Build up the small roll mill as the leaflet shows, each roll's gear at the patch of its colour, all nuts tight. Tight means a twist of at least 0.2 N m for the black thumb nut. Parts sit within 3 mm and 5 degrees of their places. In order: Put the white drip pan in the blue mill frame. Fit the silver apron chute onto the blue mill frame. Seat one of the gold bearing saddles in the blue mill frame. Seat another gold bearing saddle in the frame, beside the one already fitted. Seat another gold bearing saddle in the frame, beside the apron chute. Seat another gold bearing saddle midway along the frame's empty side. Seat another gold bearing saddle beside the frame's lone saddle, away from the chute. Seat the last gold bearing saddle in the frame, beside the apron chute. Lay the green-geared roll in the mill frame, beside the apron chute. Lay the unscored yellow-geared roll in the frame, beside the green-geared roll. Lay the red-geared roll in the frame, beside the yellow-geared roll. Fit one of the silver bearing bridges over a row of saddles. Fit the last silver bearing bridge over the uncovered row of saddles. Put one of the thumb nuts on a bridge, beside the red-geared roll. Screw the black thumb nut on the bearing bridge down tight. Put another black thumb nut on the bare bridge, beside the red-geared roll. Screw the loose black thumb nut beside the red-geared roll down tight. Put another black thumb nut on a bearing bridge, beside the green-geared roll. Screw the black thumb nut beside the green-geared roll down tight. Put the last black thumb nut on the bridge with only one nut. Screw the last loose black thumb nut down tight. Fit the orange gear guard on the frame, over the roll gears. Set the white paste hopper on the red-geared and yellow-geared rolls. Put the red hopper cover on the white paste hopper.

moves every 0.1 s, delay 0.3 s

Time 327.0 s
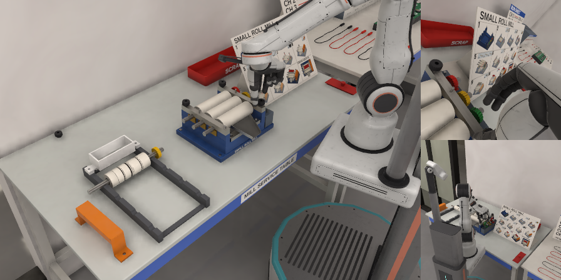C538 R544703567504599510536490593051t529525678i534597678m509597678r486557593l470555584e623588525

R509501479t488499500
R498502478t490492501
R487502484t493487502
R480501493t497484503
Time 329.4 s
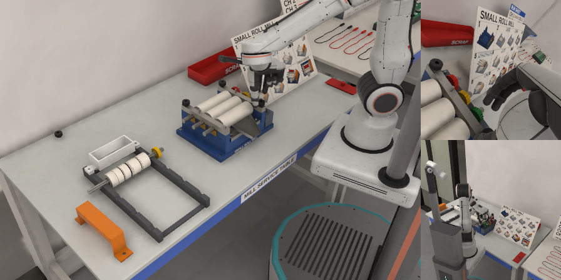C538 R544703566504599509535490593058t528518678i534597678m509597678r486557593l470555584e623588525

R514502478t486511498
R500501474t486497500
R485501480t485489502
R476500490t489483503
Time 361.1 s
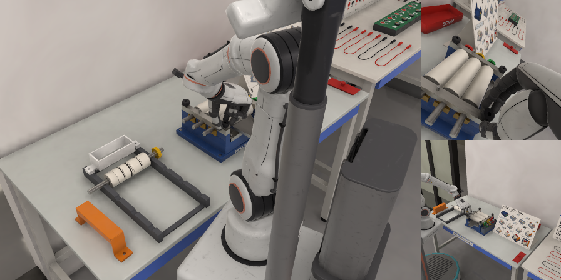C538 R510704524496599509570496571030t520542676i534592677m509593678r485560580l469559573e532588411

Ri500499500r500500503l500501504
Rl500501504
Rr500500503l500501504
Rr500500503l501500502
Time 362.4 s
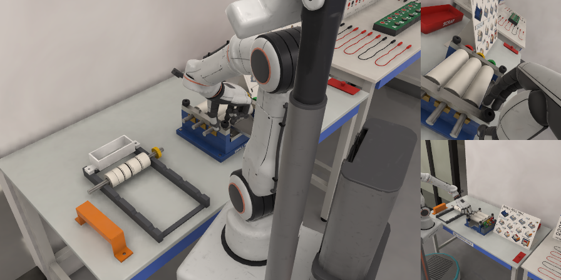C538 R510704524496599509570496571040t521536676i533597678m509598678r486557594l470556584e532588412

R500500500
hold
hold
R500498513502500497500
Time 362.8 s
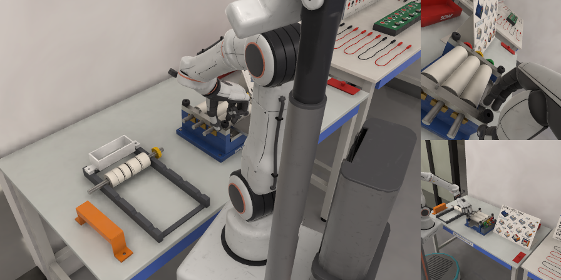C538 R511704524503600504570495571040t521536676i533597678m509598678r486557594l470556584e530587416

R502497524503500495500
R508498524
R515499518501500499500t501505500
R521500507t499508499
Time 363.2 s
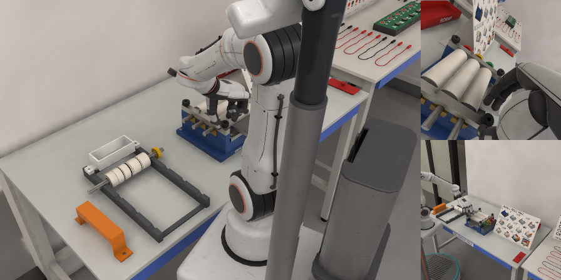C538 R511703529507600506570491571044t520531677i533597678m509598678r486557594l470556584e528587420

R523501496t496510499
R520501485t492508499
R511501477t488501500
R498502476t490495501
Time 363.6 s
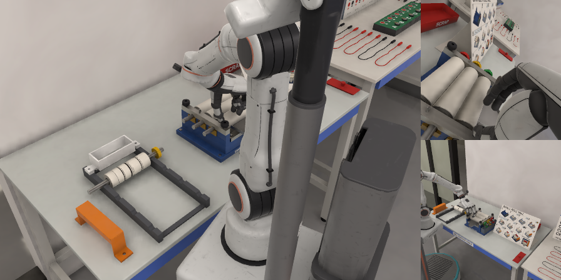C538 R518703534507600507570490570037t530539676i533597678m509598678r486557594l470556584e527587421

R488501481t494491501
R481501492t498491501
R479501502t500493501
R483500513t503495501
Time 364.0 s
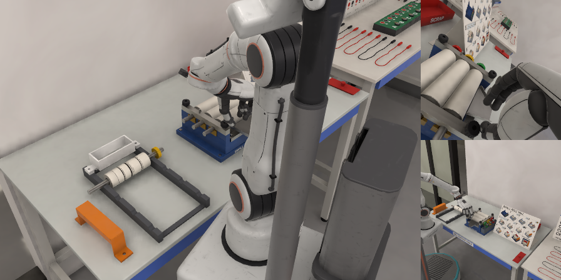C538 R519703526508599508570489570035t517541676i533597678m509598678r486557594l470556584e531588414

R491500519t506498501
R502500521t508502500
R513500518t508508500
R521500508t505513499
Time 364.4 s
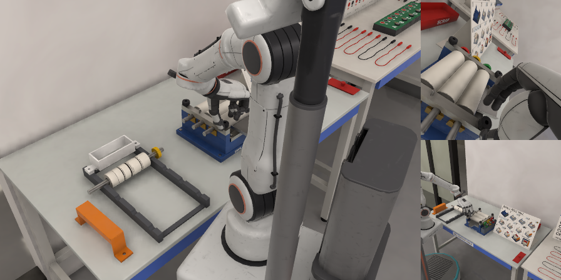C538 R512703529508599507570489571049t514527677i533597678m509598678r486557594l470556584e528587420

R523501497t499516498
R519501486t494514498
R512501478
R499501476t489498500
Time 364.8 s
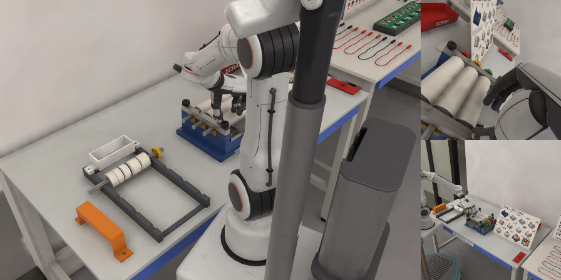C538 R518703534507600507570490570041t533535677i533597678m509598678r486557594l470556584e527587421

R488502480t491492501
R480502491t494488502
R478501502t498487502
R482501513t503488502
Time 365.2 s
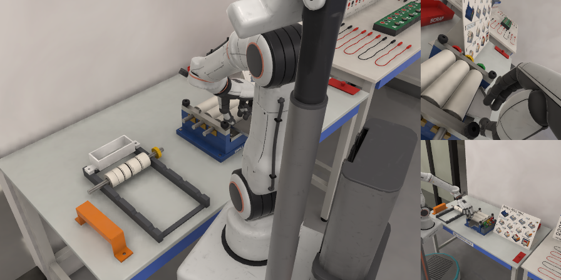C538 R519703526508599508570489570028t519548674i533597678m509598678r486557594l470556584e531588414

R490501520t507494502
R502500521t510500501
R513500517t509506500
R520500508t506512499
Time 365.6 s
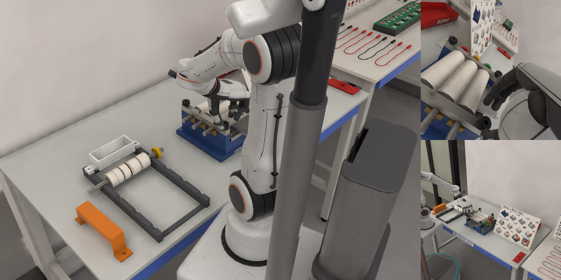C538 R512703529508599507570489571049t514527677i533597678m509598678r486557594l470556584e528587421

R523500498t500516499
R519500486t494516498
R512501477t488511499
R500502475t488500500
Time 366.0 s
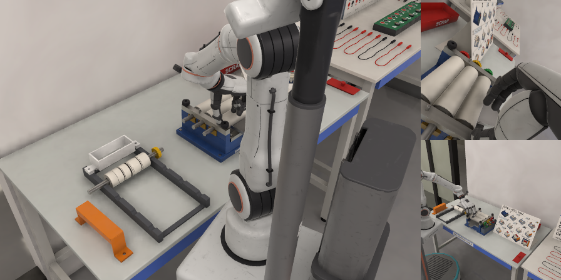C538 R518703534507600507570490570045t534531677i533597678m509598678r486557594l470556584e527587422

R488502480t489493501
R480502491t493489502
R478502502t497487502
R482501513t503488502
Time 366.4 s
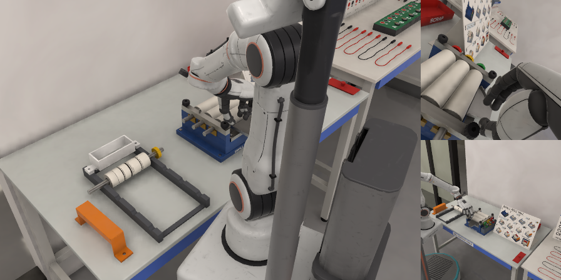C538 R519703526508599508570489570028t520548674i533597678m509598678r486557594l470556584e530588414

R490500520t508493502
R502500521t511499501
R512500518t510506500
R520500508t507512499
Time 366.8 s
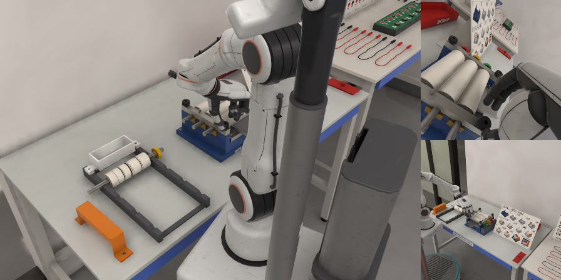C538 R512703529508599507570489571049t513527677i533597678m509598678r486557594l470556584e528587421

R523501497t501516498
R520501486t495516498
R512501478t492511499
R500501475t489500500
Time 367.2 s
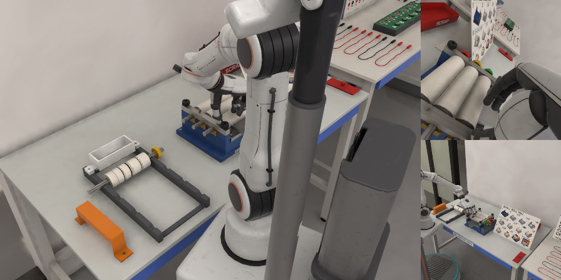C538 R518703534507600507570490570045t535531677i533597678m509598678r486557594l470556584e527587422

R488501479t488493501
R479501490t490487502
R475501501t495484503
R480502513t501485503
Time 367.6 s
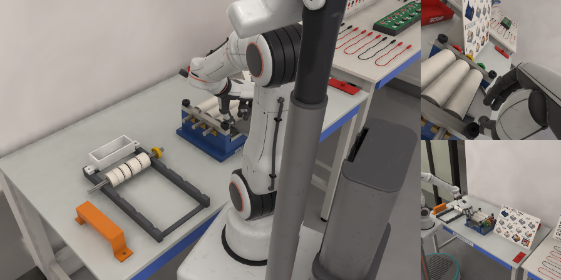C538 R519703526508599508570489570026t521550673i533597678m509598678r486557594l470556584e530588414

R488502522t506490503
R502501524t509497501
R515499520t508503500
R523499508t505508499
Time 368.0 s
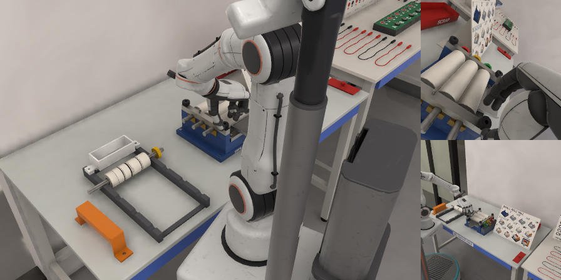C538 R511703529508599507570489571048t514528677i533597678m509598678r486557594l470556584e527587421

R526499497t501514499
R521500484t496512499
R514501474t492514499
R503501471t482514498
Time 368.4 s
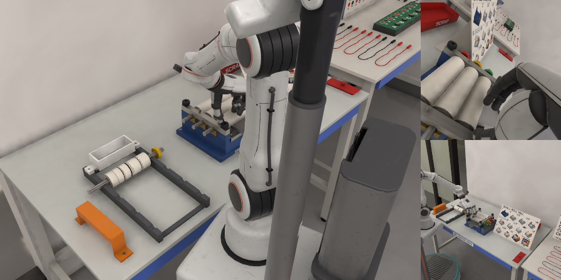C538 R518703535507600507570490570050t534526678i533597678m509598678r486557594l470556584e527587422

R493501472t472510499
R484501480t464502500
R479501488t461493502
R487504492t462487502
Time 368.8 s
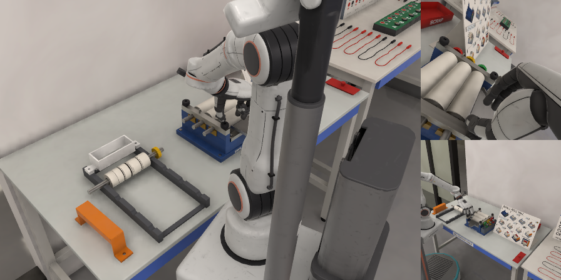C538 R517703527508599509572488569028t549548673i533597678m509598678r486557594l470556584e530588416

R498506494t470487500
R502504498t484492499
Rt507496501
R500499501t515499502
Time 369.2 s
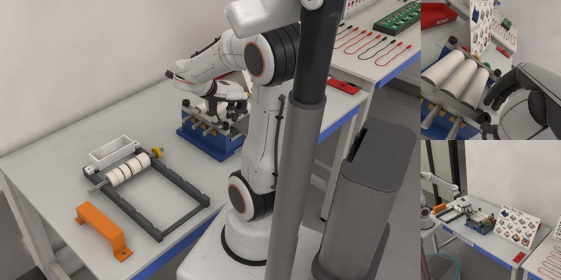C538 R511703524508599507571489570037t508539675i533597678m509598678r486557594l470556584e529587417

R498500513t516501502
R498500524500499501500t508501501
R506500526
R516499520t502503499
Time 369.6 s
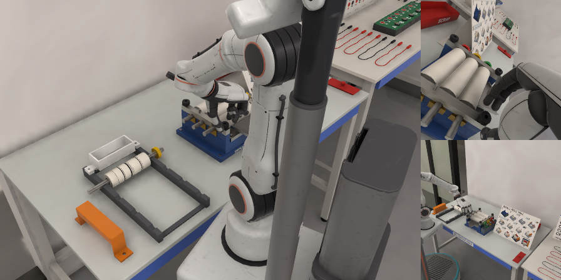C538 R511703526508599507570489571041t518535676i533597678m509598678r486557594l470556584e529587419

R522499508t500505499
R525499496t498505499
R520500483t494504499
R511501475t492500500
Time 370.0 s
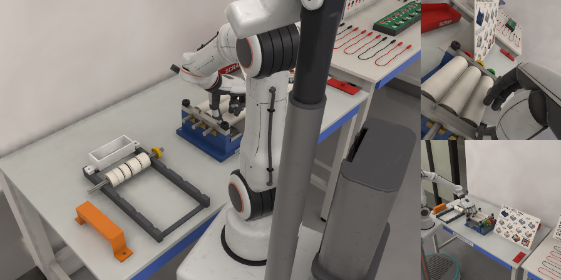C538 R516704535506600506570491571042t527534677i533597678m509598678r486557594l470556584e527587423

R497501474t492495501
R485500479t496492501
R477500491t499493501
R475501502t501494501
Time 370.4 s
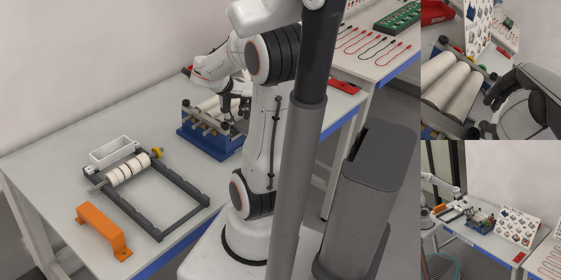C538 R521704527506600507570490571035t519541675i533597678m509598678r486557594l470556584e530588415

R481501514t502497501
R490500522t503499501
R504499523t503502500
R515499519t503504499
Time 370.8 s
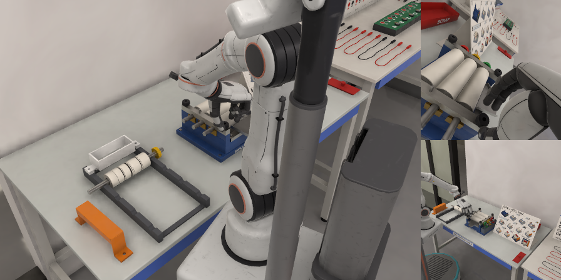C538 R511704527507599508570489571043t518533677i533597678m509598678r486557594l470556584e529587419

R523499508t501507499
R525500496t499507499
R520500483t494505499
R511500474t492500500
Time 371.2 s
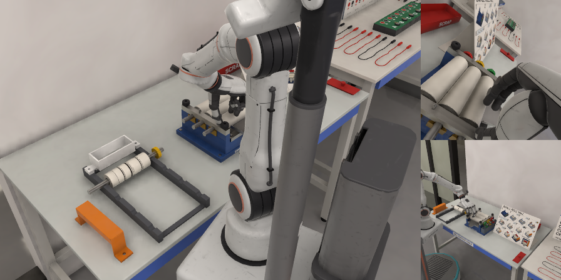C538 R516704535507600506570491571043t527533677i533597678m509598678r486557594l470556584e526587423

R498501472t493495501
R485501477t496493501
R475500489t499494501
R473500498t500495501
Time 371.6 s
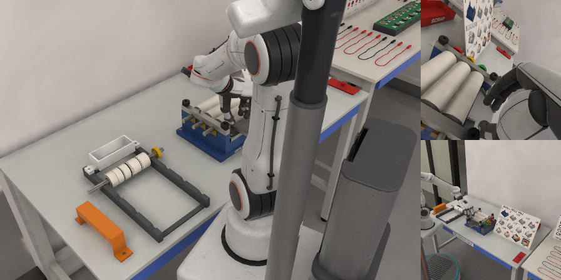C538 R521703527506600507570490571035t520541676i533597678m509598678r486557594l470556584e530588414

R482501501t502498500
R494501501t503500500
R499500500
hold
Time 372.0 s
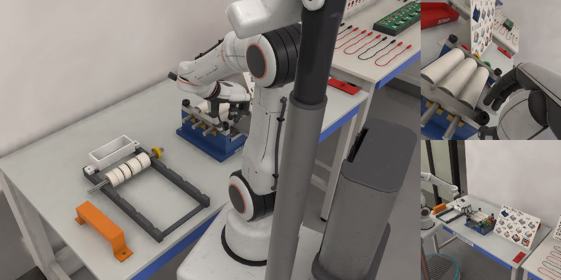C538 R511704525508599508570489571042t519534677i533597678m509598678r486557594l470556584e530587417

hold
R500500499497500503500
R500501499495500505500t500503500i500498500m500498500
R500500499495500505500t500505500i500496500m500496500
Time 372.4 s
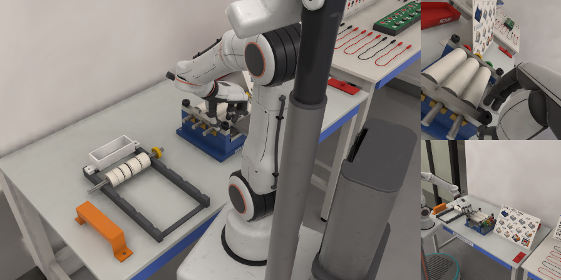C538 R511704525507599507570490571041t521535677i533597678m509598678r486557594l470556584e530587417

R500500500496500504500t500505500m500496500
Rt500502500i501500500m500499500
Rt501511498i500496499m499495499r500500497l500500498
Rt500502500i500499500m500499500r500500499l500499500
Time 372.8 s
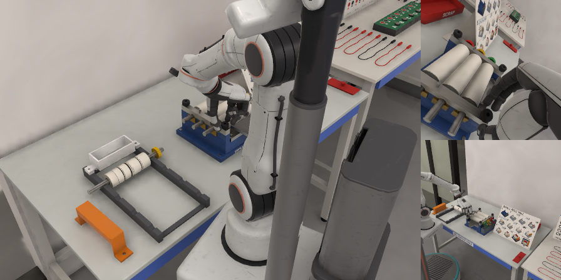C538 R510704524500600500570500571033t521539677i533593678m509594678r486557594l470556584e530587416

Rt500508498i499496499m500496499r500500498l500500498
Rt501515495i499492498m500493497r500501496l501501497
Rt502526491i498487496m499487495r500500496l501501496
Rr500500496l501501496
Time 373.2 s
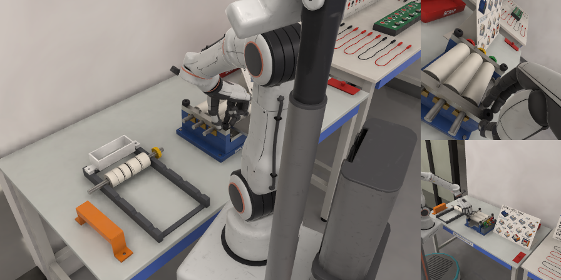C538 R510704524500600500570500571026t522545676i533591677m509592677r486557592l469555583e530587416

R501499500i499489497r500501496l501501497
Rt503523492m500491497r500501496l501501497
R501499500500504500500r500501496l500501497
R501499500500511500500t503524492i498489497m500490497r500501496l500501497
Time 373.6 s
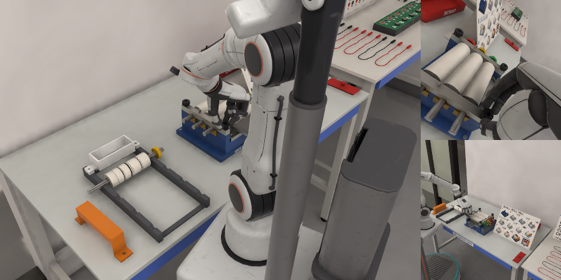C538 R510704524500600500570500571018t522548675i533588676m508587676r486557587l470557578e530587416

R501500501500516500500t502525492r500501496l500501497
R501500501500518500500
R501500500500518500500t503525491i498489497r499502498l500501498
R501500500499518500500
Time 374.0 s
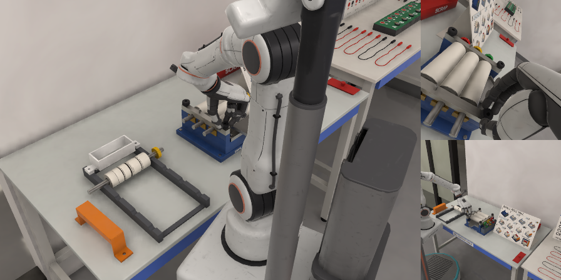C538 R510704524500600500579500561018t521548675i534587677m509587676r486559582l470558575e528587420

R501500500499518500500
R501500499499518500500t506525491r500501499l500500499
R502500499499517500500
R502500499499518500500
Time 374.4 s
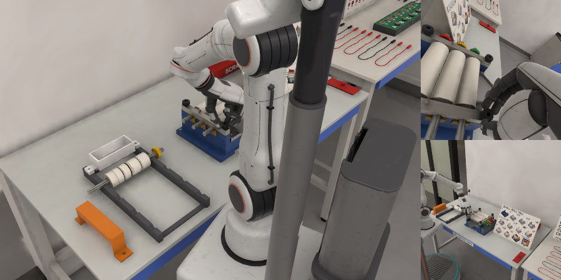C538 R510704524499600500593500538017t519548675i534586677m509587677r486560580l469560573e524588428

R501500499500518500500
R501500499500518500500t509525491i497489496m499489495
R502500499499518500500
R501500499499518500500
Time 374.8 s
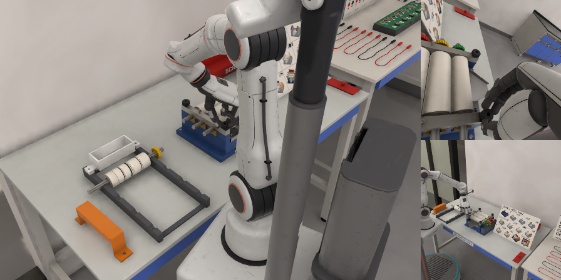C538 R510704524499600501599501513017t518549675i534586677m509588677r486561580l469559572e520589435

R501500499499518500500
R501500498499518500500
R501500498500518500500t511525491
R501500499500519500500
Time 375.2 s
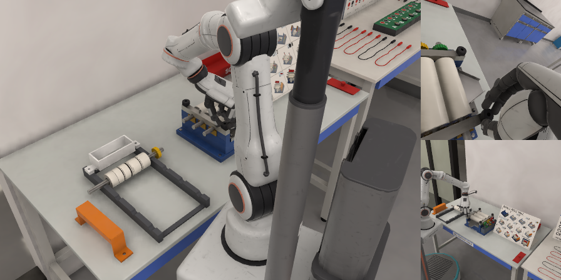C538 R510704525500600500599500487017t518549675i534586677m508588677r486561580l469559572e517591442

R501500499499514500500
R501500499499507500500t513525491
R501500498
hold
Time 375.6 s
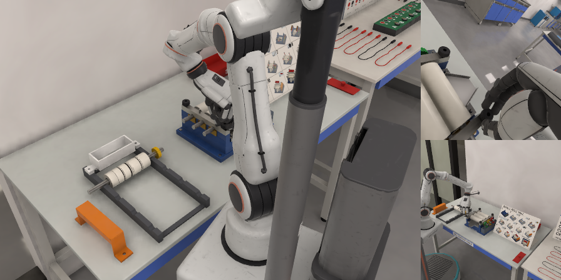C538 R510704525500600500593500464016t517549675i534586677m508587676r486561580l469559572e515593448

Rt514525491i497489496
Rt507513496i498494498m500495498
Rt499500500i500499500m500499500
Rt500499500i500501500m500501500
R501500498t501499500i500502500m500502500
Rt501499500i500503500m500502500
Rt501498500i500503500m500503500
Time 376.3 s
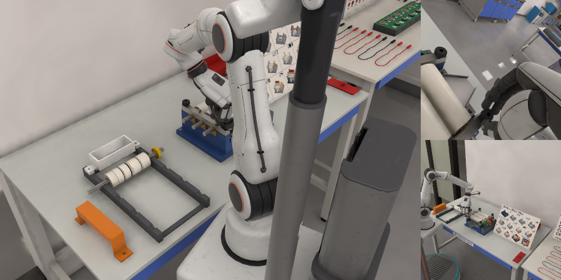C538 R510704525500600500593500463018t516548675i534586677m508588677r486561580l469559572e515593448

Rt503493500i500506500m500505500r500500504l501498504
Rt505491501i500505501m501504501r500499506
Rt504493501m501503501r500495507l501497508
Rt502497501r500497508l500499505
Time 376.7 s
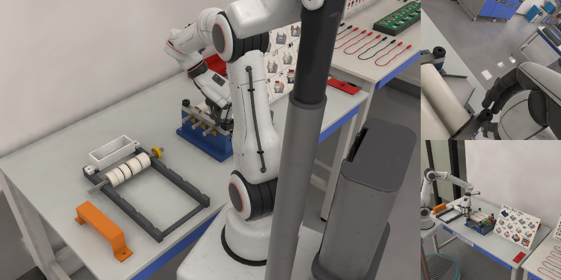C538 R510704524500600500593500462024t516545675i534590677m508590677r486561580l469559572e515593448

Rm500501500r500500505
Rr500501505l501500502
Ri499501500r500500503l501500502
Rl501500502
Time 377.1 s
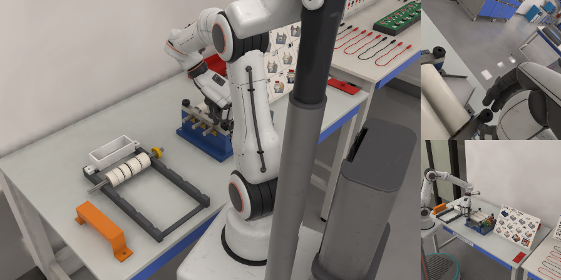C538 R510704524500600500592500462036t521537676i534594678m509594677r486557589l469556580e515593448

Rr500499502l500500503
R500494499t501494500i500506500m500506500
R500484499t501490500i500510500m500511500l500499502
R496478496500499500500
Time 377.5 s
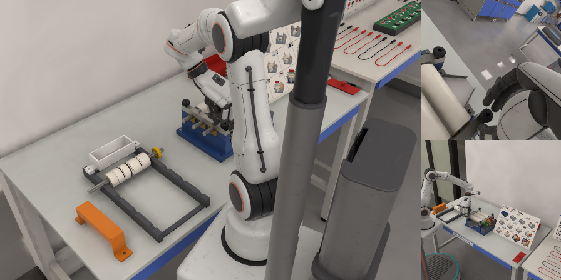C538 R510704524500600500592500462036t521537676i533595678m509595677r486557593l470556582e515593448

R491479490500497500500
R483485482500493500500l501500500
R474493473500489500500
R467500466500487500500
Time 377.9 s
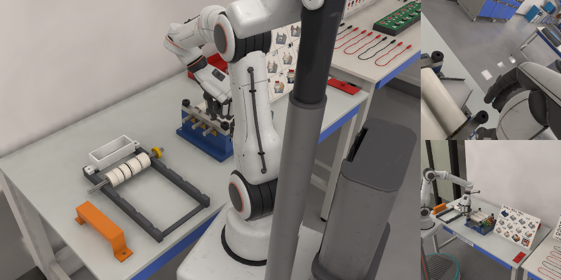C538 R509698523500600500593500463055t522528676i533605678m509605677r486557594l469556585e517591444

R463504462500486500500
R463506462500485500500
R463507462499485501500
R462508462499485501500
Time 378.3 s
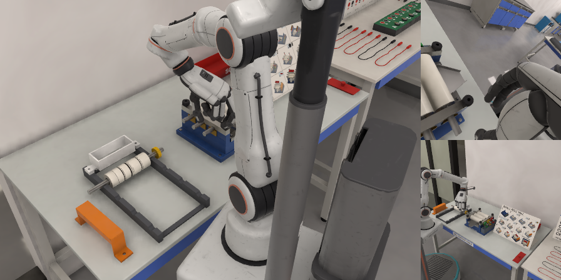C538 R497695511500600501598500479057t522527676i533605678m509606677r486557594l470556584e518589434

R462508462499485501500
R462508461499485501500
R463508462499485501500
R462509461498484501500
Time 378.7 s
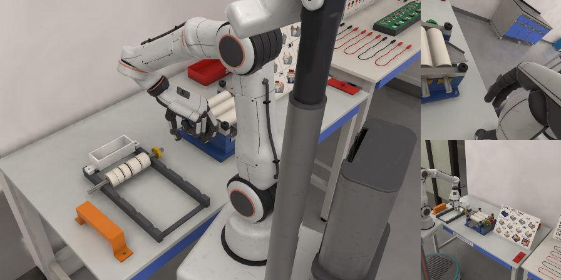C538 R480699494501600501600499503057t522527676i533605678m509606677r486557594l470556584e517588428

R462508462498485502500
R461508462499485502500
R462508462499485501500
R463508463498485501500
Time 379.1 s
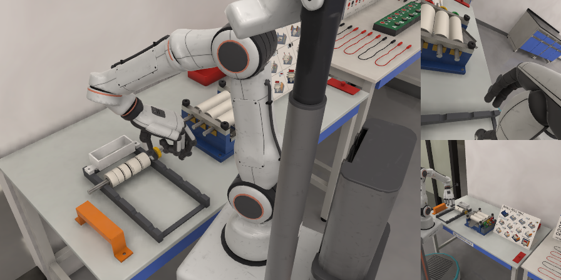C538 R464702477501600501597498526057t522527676i533605678m509606677r486557594l470556584e514589426

R462508462498484502500
R462508463498484502500
R462508463499485501500
R463508464499486501500
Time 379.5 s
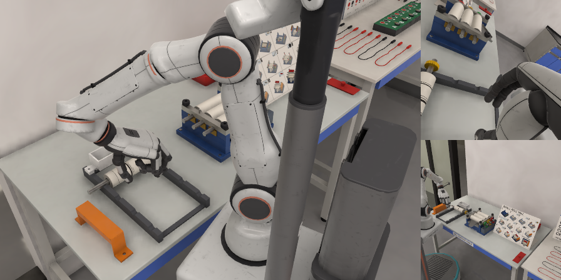C538 R447706461501600501588498547057t522527676i533605678m509606677r486557594l470556584e506590424

R466508467498486501500
R473507473498488502500
R480507480498492502500
R489505490499496502500
